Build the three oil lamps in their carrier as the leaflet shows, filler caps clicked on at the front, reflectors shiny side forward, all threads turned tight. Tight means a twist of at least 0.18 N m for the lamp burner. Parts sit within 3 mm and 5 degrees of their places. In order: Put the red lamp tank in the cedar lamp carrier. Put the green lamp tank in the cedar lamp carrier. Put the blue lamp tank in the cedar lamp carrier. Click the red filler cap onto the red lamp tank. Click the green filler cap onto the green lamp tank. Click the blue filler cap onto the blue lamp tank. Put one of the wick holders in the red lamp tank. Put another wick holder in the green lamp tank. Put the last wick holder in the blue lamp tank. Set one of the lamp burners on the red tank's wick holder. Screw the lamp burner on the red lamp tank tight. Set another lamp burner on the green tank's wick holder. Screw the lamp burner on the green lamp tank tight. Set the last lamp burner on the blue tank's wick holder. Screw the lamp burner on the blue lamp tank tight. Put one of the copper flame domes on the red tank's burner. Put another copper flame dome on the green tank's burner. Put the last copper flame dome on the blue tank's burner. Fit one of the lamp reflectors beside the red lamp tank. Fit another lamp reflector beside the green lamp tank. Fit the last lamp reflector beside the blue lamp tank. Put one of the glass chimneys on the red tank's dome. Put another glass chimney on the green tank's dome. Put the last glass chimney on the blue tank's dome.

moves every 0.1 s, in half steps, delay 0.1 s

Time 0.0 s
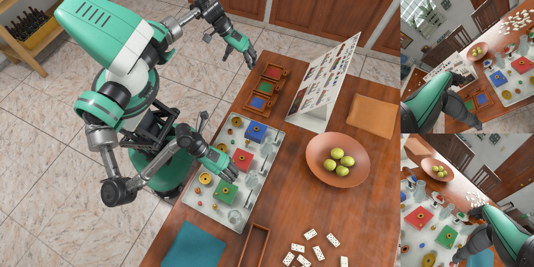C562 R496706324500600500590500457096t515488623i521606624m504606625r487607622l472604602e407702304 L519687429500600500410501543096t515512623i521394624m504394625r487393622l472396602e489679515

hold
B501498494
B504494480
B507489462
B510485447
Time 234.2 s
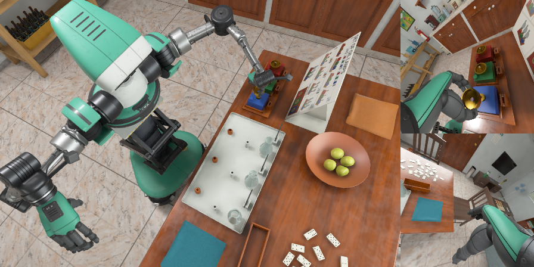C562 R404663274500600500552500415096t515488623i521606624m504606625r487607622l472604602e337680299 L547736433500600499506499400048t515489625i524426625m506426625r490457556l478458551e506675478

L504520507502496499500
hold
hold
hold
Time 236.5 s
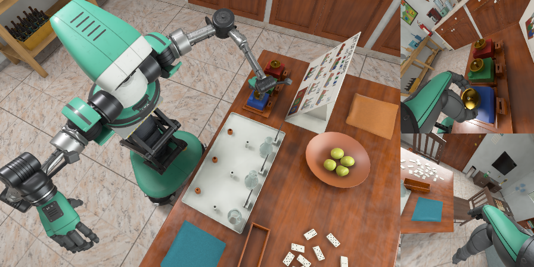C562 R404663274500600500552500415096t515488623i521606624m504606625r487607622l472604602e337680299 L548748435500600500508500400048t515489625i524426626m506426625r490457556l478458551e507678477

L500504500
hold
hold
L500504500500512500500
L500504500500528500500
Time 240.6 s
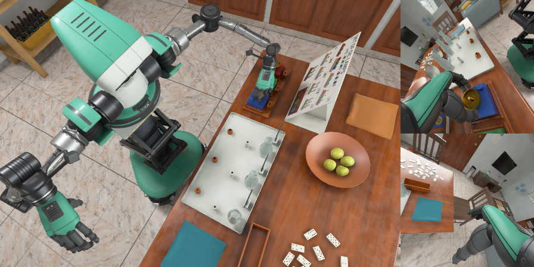C562 R404663274500600500552500415096t515488623i521606624m504606625r487607622l472604602e337680299 L548747433499600501514499599059t515493624i524419626m506419626r490458557l478459551e487689506

L503498501499394498500r500501504l500501503
L502498499501398497500r500500506l500499504
Re499500498 L500498500501404497500r500501505l501501504e463508521
L500498500501406497500r500500504l501501504
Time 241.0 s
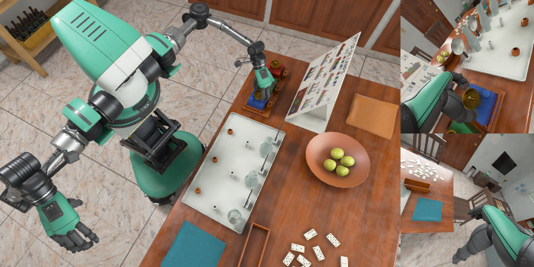C562 R404663274500600500552500415096t515488623i521606624m504606625r487607622l472604602e337680299 L548747433499600501452499587060t515491624i524416626m506416625r490460562l478460555e479691512

L501498502501408497500
L501500502501406497500
L501498502501400497500
L501498502502394499500
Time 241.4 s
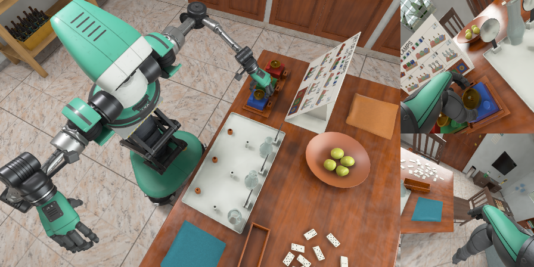C562 R404663274500600500552500415096t515488623i521606624m504606625r487607622l472604602e337680299 L548747434499600499405500531059t515491624i524416626m506416625r490460566l479461559e479690512

L501498502502392499500
L500500500504392500500
L500500500504392500500e583480425
L498500501504392500500
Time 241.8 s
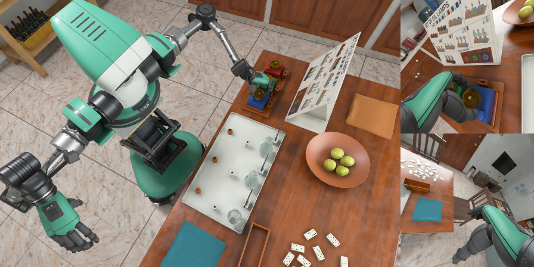C562 R404663274500600500552500415096t515488623i521606624m504606625r487607622l472604602e337680299 L549747434500600498409499458059t515491624i524416626m506416625r490460566l479461559e493687500

L499500503504392500500e567478418
L497504502503392501500
L500500500503392501500
L499502498502404503500
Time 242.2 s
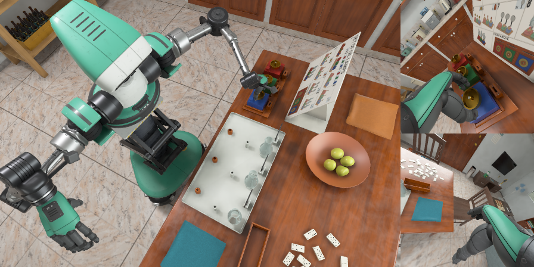C562 R404663274500600500552500415096t515488623i521606624m504606625r487607622l472604602e337680299 L548747434501600499464499407059t515491624i524416626m506416625r490460566l479461559e504684485

L497504499502430503500
L497506499501456502500e512496474
hold
hold
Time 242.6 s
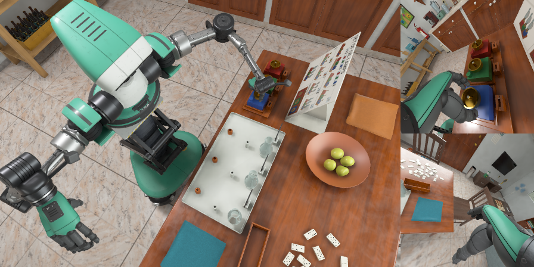C562 R404663274500600500552500415096t515488623i521606624m504606625r487607622l472604602e337680299 L548748434500600500508500400059t515491624i524416626m506416625r490460566l479461559e507684478

hold
hold
Lt500495500i500505500m500505500
hold
Lt500495500i500505500m500505500
